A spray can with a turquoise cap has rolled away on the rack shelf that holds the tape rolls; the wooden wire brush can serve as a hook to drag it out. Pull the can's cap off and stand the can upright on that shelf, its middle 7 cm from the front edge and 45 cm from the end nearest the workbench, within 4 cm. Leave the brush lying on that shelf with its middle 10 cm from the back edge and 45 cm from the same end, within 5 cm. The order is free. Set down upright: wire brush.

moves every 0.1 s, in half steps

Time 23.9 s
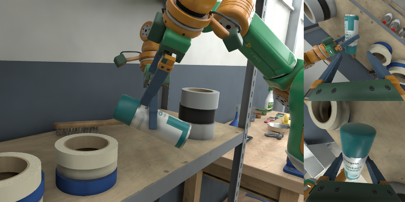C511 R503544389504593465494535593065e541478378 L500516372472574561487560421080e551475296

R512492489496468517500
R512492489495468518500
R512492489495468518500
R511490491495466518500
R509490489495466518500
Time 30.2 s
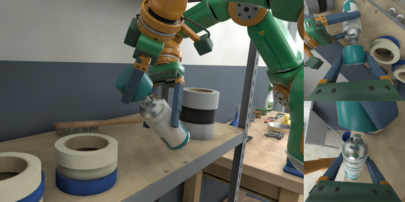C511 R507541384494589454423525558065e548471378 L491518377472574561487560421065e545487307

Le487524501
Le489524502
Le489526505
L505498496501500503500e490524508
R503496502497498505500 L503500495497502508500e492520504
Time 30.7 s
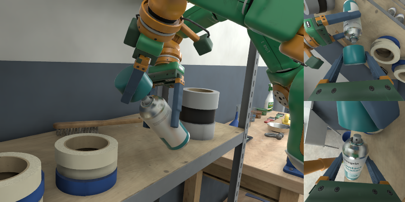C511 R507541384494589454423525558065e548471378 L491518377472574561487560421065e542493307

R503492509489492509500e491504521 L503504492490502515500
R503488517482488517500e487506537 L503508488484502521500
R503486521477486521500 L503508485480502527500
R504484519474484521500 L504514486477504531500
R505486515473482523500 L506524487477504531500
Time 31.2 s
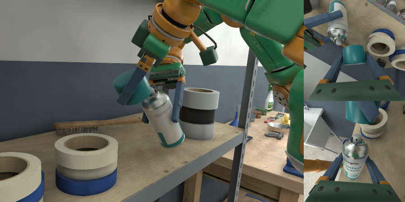C511 R507538388487578439414522546065e547472389 L490520375458575551474544414065e541493303

R502488508475482524500 L510538488476504530500
R501488503475484524500 L517552489476502530500
R500488500475484524500 L522568493476500530500
R501490498473484523500 L528582497477500528500
R501492498474484521500 L532592502477502528500
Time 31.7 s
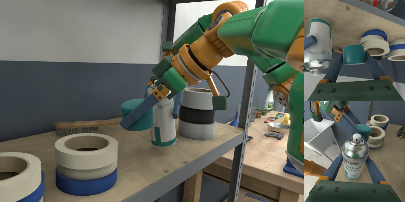C511 R507535390483558420405511528065e547476404 L493535374438569536465517408065e540494301

R502494501475484524500 L531594504478500526500
R503506499477486521500 L525586502484500521500
R502524497483490515500 L516570498491500511500
R502530497492494509500 L508552496
R502524497 L504532493
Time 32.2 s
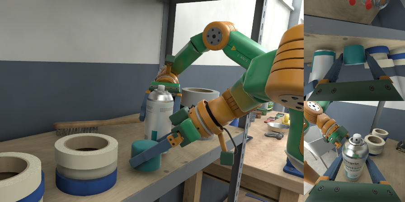C511 R506539391485540409401500516065e545485414 L498555376427563528463500407065e539501309

R503512495 L503514495
R505504496500500500500
hold
hold
hold
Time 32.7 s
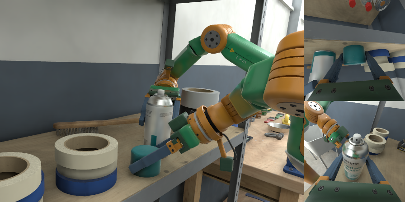C511 R506541391485539409401500516065e544487414 L498557375428563528463500407065e539502309

hold
hold
R503496495
R502496497 L502498497
hold
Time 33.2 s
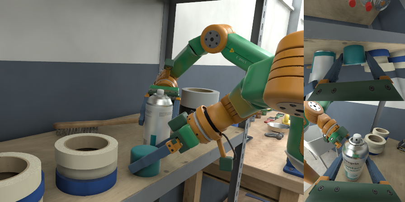C511 R506541391485540409401500516065e544487414 L498557375428563528463500407065e539502309

hold
hold
R505500496 L502502497
R505506496 L502508497
R504508498 L505510496
R504498498 L504498498
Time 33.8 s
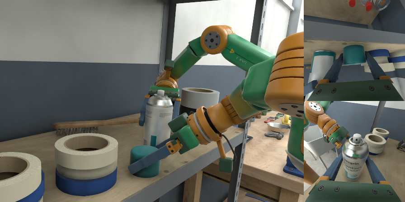C511 R506541391485539409401500516065e544487414 L498557375427563528463500407065e539503309

hold
hold
L504500498
hold
hold
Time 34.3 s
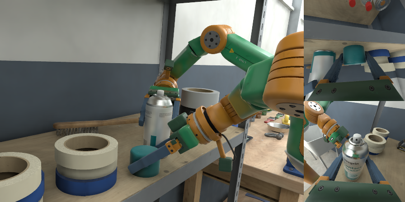C511 R506541391485539409401500516065e544487414 L498557375428563528463500407065e539503309

hold
R502502497
R502508497
R504498498
hold
hold
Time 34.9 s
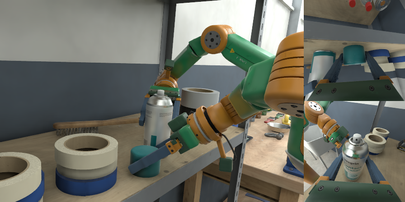C511 R506541391485540409401500516065e544487414 L498557375428563528463500407065e539503309

hold
hold
hold
R502498497500500500515 L504500498500500500515
hold
hold
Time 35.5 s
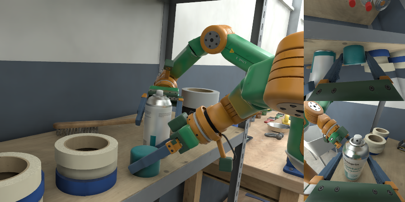C511 R506541390485539409401500516080e544487414 L498557375428563528464500407065e539503309

R504500498
hold
hold
R504494498 L505494496
R504468498 L513476494
R504436498 L521456490
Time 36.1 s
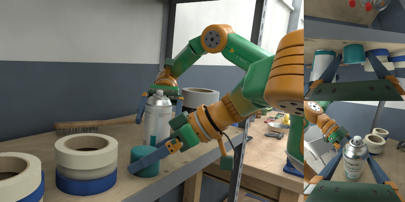C511 R506539391485539409401500516080e545486414 L498555375428563528463500407080e539501309

R506408499 L530440487
R507394500 L535430483
R506388502 L537426484
R504390501 L536428485
R503406499 L529440488
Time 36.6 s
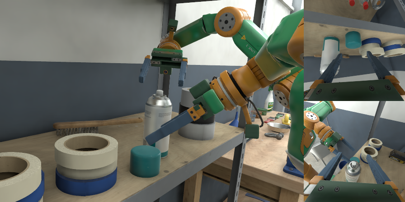C511 R506513392486540410401500516080e551476411 L507538372428563529463500407080e542490304

R503428499 L522454493
R501460498 L511474495
R502486497 L505492496
hold
hold
